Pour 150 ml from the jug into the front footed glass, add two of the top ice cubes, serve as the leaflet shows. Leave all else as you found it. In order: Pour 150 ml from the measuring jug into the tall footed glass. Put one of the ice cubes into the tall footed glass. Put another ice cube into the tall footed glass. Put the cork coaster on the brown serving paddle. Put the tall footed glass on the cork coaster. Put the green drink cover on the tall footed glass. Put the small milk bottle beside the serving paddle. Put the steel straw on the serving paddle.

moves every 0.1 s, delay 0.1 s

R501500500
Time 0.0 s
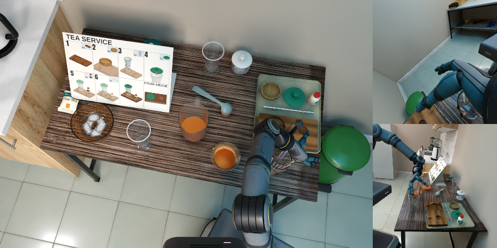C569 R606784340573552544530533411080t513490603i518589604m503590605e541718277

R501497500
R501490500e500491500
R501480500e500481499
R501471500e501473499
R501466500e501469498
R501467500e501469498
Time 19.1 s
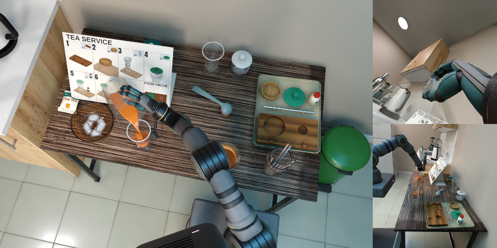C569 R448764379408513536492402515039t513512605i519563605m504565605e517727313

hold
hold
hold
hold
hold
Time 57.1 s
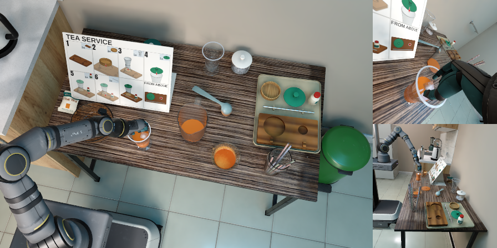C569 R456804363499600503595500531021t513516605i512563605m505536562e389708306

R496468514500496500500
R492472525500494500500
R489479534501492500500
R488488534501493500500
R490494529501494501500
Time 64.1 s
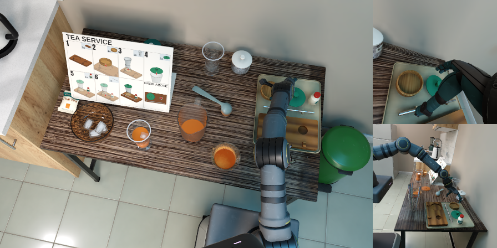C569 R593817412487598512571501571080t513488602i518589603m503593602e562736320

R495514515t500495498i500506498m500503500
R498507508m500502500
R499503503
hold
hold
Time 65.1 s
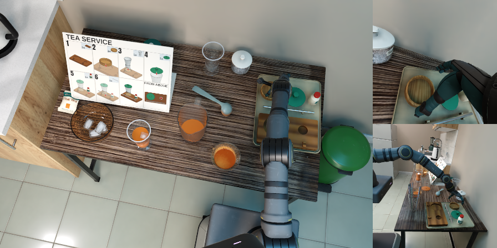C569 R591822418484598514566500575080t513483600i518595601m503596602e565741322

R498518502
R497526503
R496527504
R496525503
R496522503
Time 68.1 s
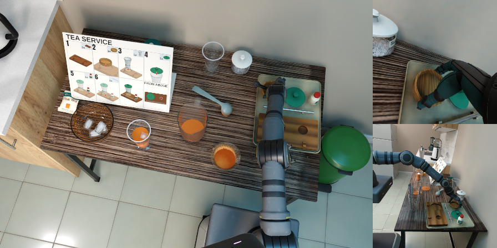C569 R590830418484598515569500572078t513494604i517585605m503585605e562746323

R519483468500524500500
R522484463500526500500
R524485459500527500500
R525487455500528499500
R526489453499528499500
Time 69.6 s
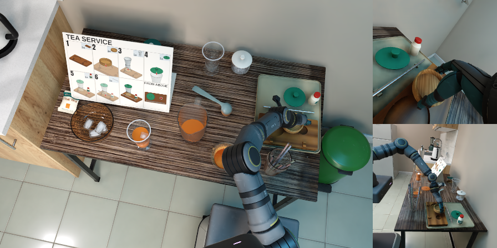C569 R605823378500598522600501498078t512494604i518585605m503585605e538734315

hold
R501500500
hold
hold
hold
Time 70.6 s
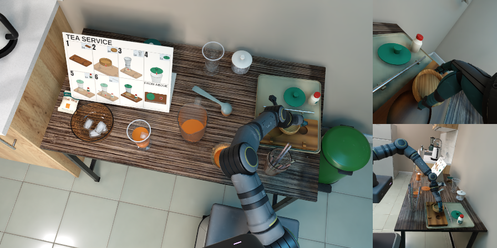C569 R599824377500599515600500497078t512494604i518584605m503585605e535736314

R468508500489500500500t501518502
R477511500
R487512501
R494511503
R498507505
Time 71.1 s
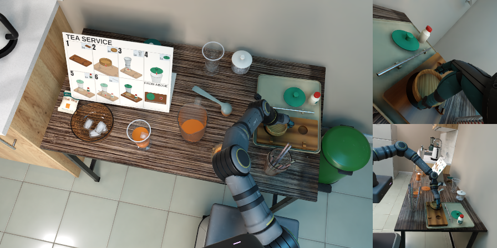C569 R589828377500600504600500497078t512494604i518584605m503585605e532741314

R500503507
R501501506501500500500
R501501504504500500500
R501502501508500500500
R501504497512500500500
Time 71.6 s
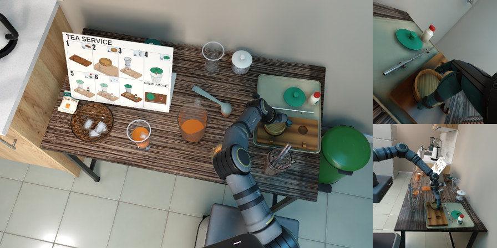C569 R589830379500600505600500497078t512494604i518584605m503585605e532742315

R500505496514500500500
R500505495514500500500t502518503
R500504496512500500500
R501503497
hold
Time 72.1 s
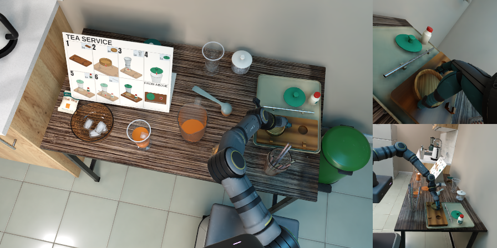C569 R589831379501598522600500497078t513494604i518584605m504585605e528741312

hold
hold
hold
R501500500500500500500
hold
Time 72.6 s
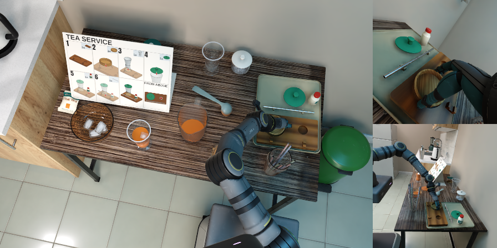C569 R589831378501597524600499497078t513493604i518584605m504584605e527741312

hold
hold
Rt500516502i499490502m500494501
Rt500506501i500496501m500498500
Rt500499500i500501500m500501500
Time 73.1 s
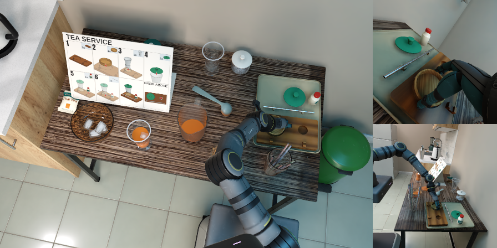C569 R589831378501597524600499497078t513493604i518585605m504585605e527741311

Rt500499500i500501500
Rt500499500i500502500m500502500
Rt500499500i500502500m500503500
Rt500497499i500504499m500506500
Rt500494497i500506497m500509498
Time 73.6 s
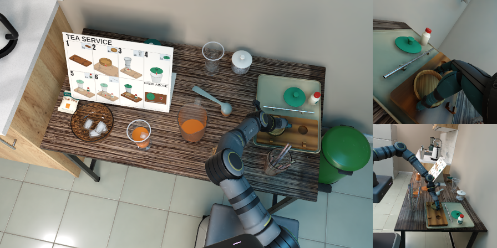C569 R589831378501597524600499497080t513491604i518588605m504587605e527741312

Rm500509497
Ri500503498m500504498
Rt501499499m500500499
Rt500499500m500498501
Rt499500500
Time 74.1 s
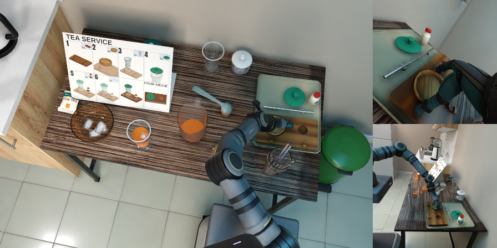C569 R589831378501597524600499497080t514486601i518593602m504595602e527741312

Rt499500500
hold
hold
R500490498
R499483496500499501500
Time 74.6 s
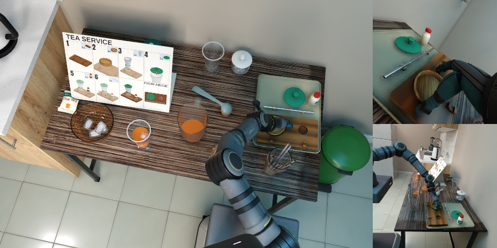C569 R589831378501597524600499497080t513486601i518593602m504594603e527741311

R499482496e494489492
R500488496e491498493
Re487510494
R499494500501499500500t500504502i500497502m500495502
R492483502504497501500t500505502i500496502m500494501e487497489
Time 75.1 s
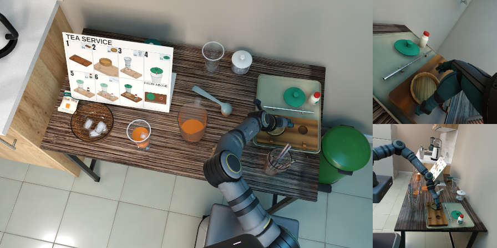C569 R589826377500597524600500498080t513486601i518593602m504594604e524740309

R484471504507493502500t500505502i500495502m500494501
R473463509511489504500t500504502i500495502
R465461514514485505500i500498501
R459462518516483505500t500501500i500500501
R455463519517482506500t500504501i500498500m500498500
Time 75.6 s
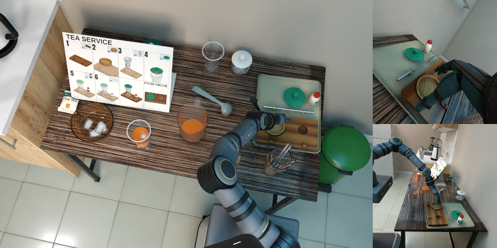C569 R580816381493594534599503510080t513491604i518587605m504587605e521730302

R452463518517481506500t500501500i500499500m500500501
R450463517517481506500
R449462514518481507500t500499500
R446461511518482507500
R444459508518482508500
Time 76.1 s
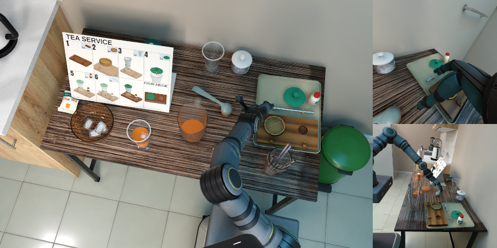C569 R561801388477583551594505534080t513492604i518583606m504587606e524716293

R441457504518482508500
R440456501518483508500
R439456497518483509500
R439457492518484509500
R438458488517485509500
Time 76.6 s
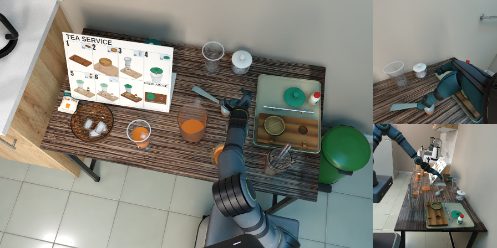C569 R538785389457566561583503556080t513492604i518583606m504587606e531705284

R438459484517486509500
R438461480516487508500e505488473
R437465475515488508500
R437470471513490508500
R436479466512491507500
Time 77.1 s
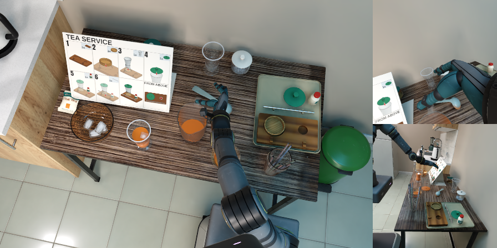C569 R514770383440548564572498570080t513492604i518583606m504587606e533700274

R437489463510493506500
R439505460507495504500
R442519460
R447535461500498501500
R453547465497499499500
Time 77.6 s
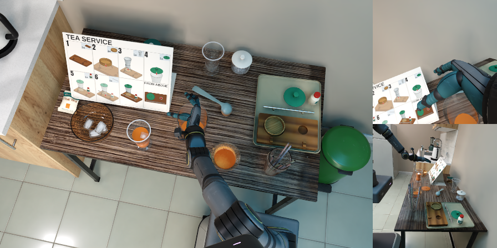C569 R490768369432537564567494574080t513492604i518583606m504587606e526702266

R460556469494500497500
R465562473492500495500
R470566477491500494500
R473568480491500494500e465540498
R476566483492500494500
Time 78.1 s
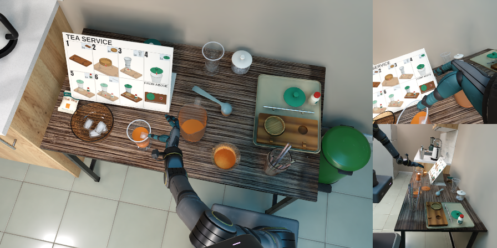C569 R474790358434545560566497575080t513492604i518583606m504587606e512715265

R480559486493500495500
R485548489494500496500
R490536492495500497500
R494521496
hold
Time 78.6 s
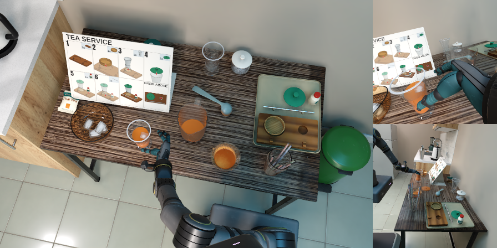C569 R467810353437553556566499575080t513492604i518583606m504587606e504726265

hold
R501501500
hold
hold
hold
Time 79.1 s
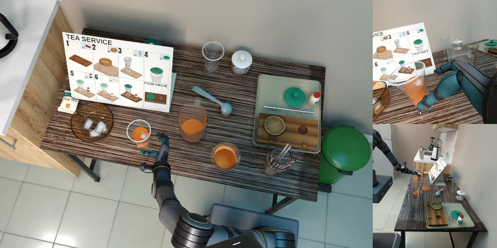C569 R467812353437554556566500575080t513492604i518583606m504587606e504727266

hold
hold
hold
hold
R495505506
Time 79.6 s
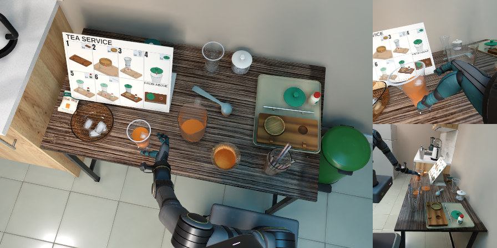C569 R467812353437554556566500575080t513492604i518583606m504587606e504727266

R488511512
R482516517
R480518519
R481517517
R483515516
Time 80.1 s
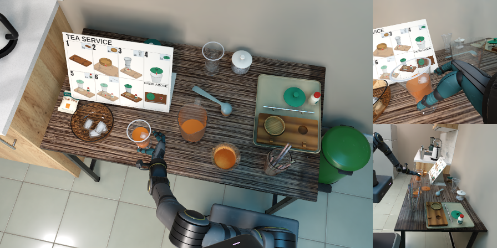C569 R462817357437554556566500575080t513492604i518583606m504587606e502734270

R485514514
R487512512
R491508509
hold
hold
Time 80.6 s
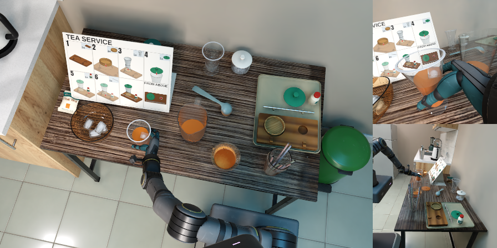C569 R456822362437554556566500575080t513492604i518583606m504587606e501740274

Rt500504500i500502499m500499499
Rt500506500i500499499m500496499
Ri500500499
Rt500505500i500505498m500495500
Rt500506500m500494500
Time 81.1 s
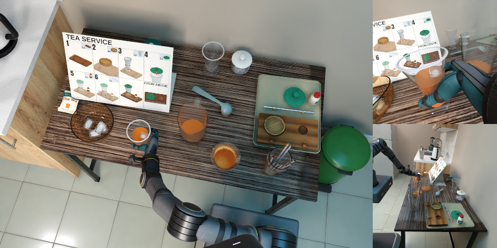C569 R456822363437554556566500575071t513498604i518580607m504584605e501740274

Rt500506500m500494500
Rt500506500m500495500
Rt500506500m500495500
Rt500506500m500495500
Rt500505500m500495500
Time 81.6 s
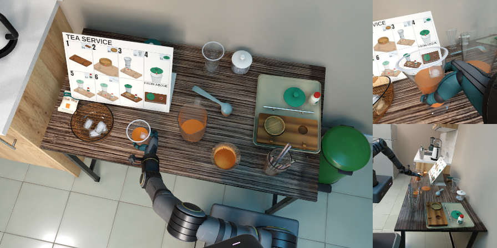C569 R456822362437554556566500575060t513506604i517583606m504575605e501740274

Rt500499500m500495500
Rm500495500
Rt500505500i500501500m500499500
Rt501516499i500494502m500496500
Rt501526496i500487502m500494499
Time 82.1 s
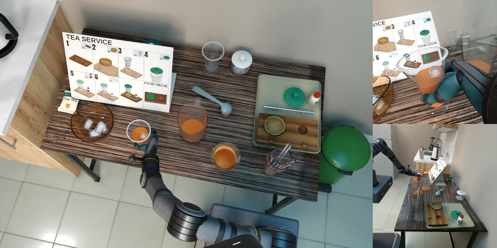C569 R456822362437554556566500575057t513507604i517583606m504571605e501740274

Rt502526495i500486502m500491499
Ri500488501m500490498
Rt502524495i500489501m500489499
Rt502525494i500489500m500488498
hold
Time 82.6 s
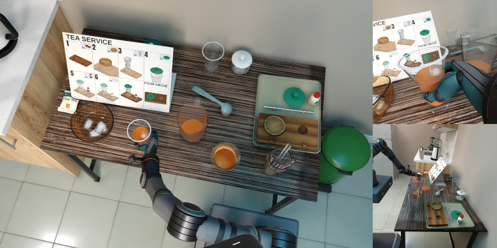C569 R456822362437554556566500575050t513511605i517576607m504573605e501740274

hold
hold
R502491500t501526494i500490500m500487498e501494496
R504482500500501500500e503486494
R508471499500503500500e506477493
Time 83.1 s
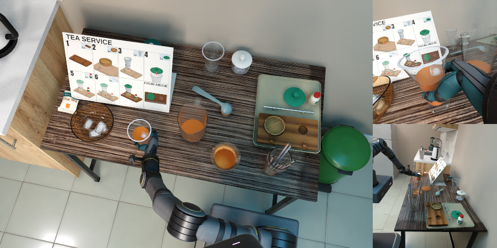C569 R456821363437554556566500575049t513512604i517575607m504573605e501739274

R514463498500505500500e509469492
R523456496500507500500
R530451495500510500500
R536449494500512500500
R540448494500514500500
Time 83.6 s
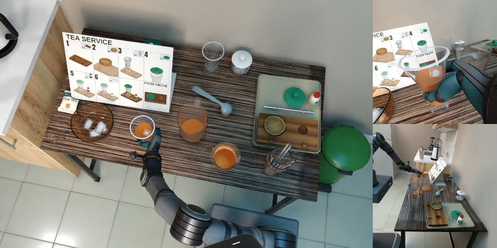C569 R463807361442554560572500570049t512512604i517574607m503573605e506725270

R543449494500515500500
R546450495500516500500
R549454497500517500500
R552458499500519500500
R556465501499521500500e527475497
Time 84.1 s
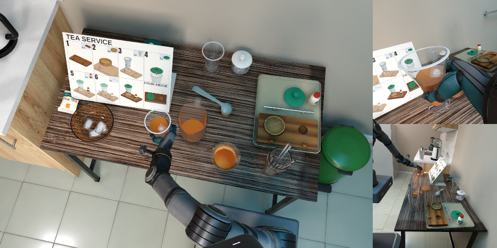C569 R479788359454554571584500555049t512512604i517574607m503573605e517710268

R560471503499522500500
R562479505500523500500
R564486507500523500500
R565493509500523500500
R565498510500523500500
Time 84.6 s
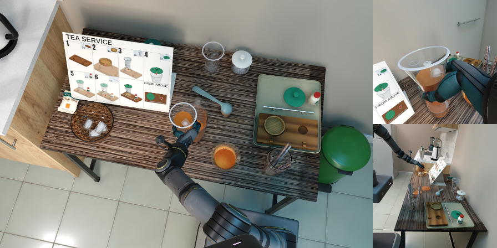C569 R502779361475554580596500529049t512512604i517574607m503573605e525703269

R565504511500523499500
R565508511500523499500e497505512
R564512512500522499500e493508514
R563515512500522500500
R562517512500521500500
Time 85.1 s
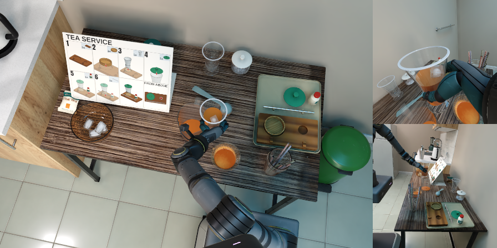C569 R526782365500554584600500500049t512512604i517574607m503573605e525705274

R562519513500521500500
R562521513500520500500
R561523513500520500500
R560525513500520500500
R559526513500520500500e496526534
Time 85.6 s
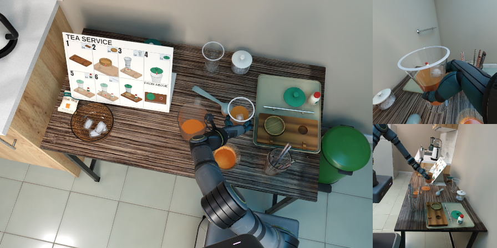C569 R550789370522554581597500474049t512512604i517574607m503573605e522711284

R558528512500520500500e498529537
R558530512500520500500e501532538
R556531512500519501500
R555532512500519501500
R550530511500517501500
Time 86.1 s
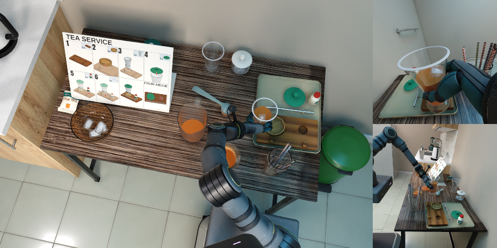C569 R572801374542554573586500450049t512512604i517574607m503573605e523723299

R544528510500515500500
R535523508500512500500
R526517506500509500500
R517510503500506500500
hold
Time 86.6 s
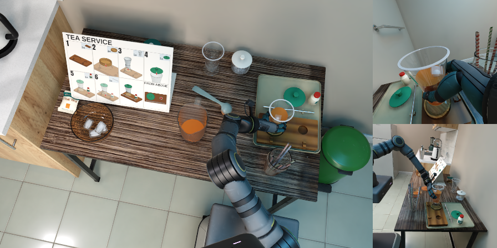C569 R587810377555554564576500435049t512512604i517574607m503573605e529733309

hold
hold
hold
hold
hold
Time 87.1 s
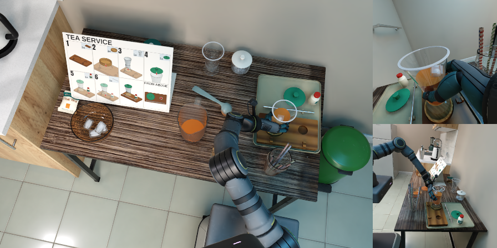C569 R589811377556554563575500434049t512512604i517574607m503573605e529734310

R500503502500500502500
R500508504500500503500
R500512504
R500514502
R500514501
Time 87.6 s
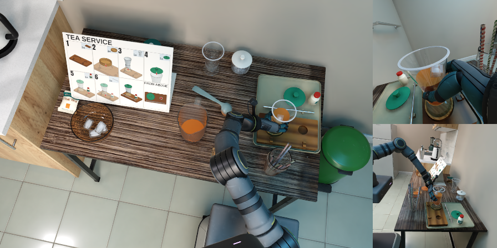C569 R588814379555555563575502434049t512512604i517574607m503573605e530735311

R500513500500500501500
R501509500
hold
hold
hold
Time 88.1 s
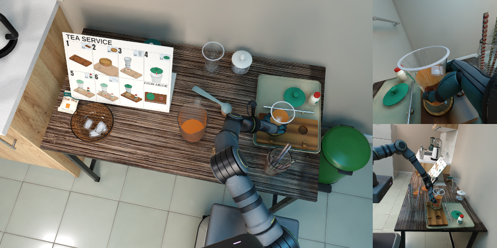C569 R588818379554556563575502434049t512512604i517574607m504573605e530737312

R501501500i500490500m500486498
Rt502517498i500494500m500491499
Rt501499501i500502500m500501500
Rt500487500i500507499m500508500
Rt500485500i500508499m500509500
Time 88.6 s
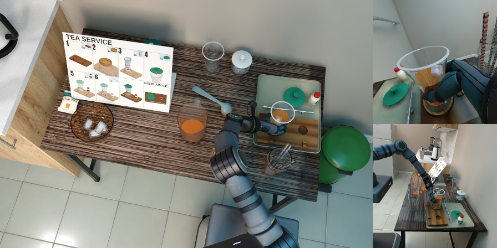C569 R588818379554556563575502434052t513510605i518576607m504574605e530738312

Rt500486499m500508500
Rt500494499i500502499m500503500
hold
Rt500501500
hold
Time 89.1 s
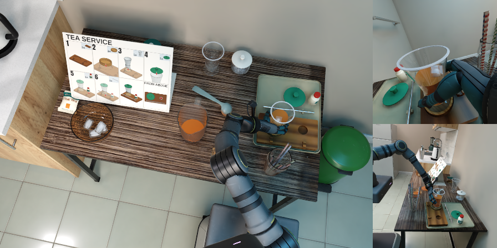C569 R588818379554556563575502434073t513496604i518582605m504582605e530738312

hold
R495494493e493495494
R489488487
R482481480
R477476477499499500500
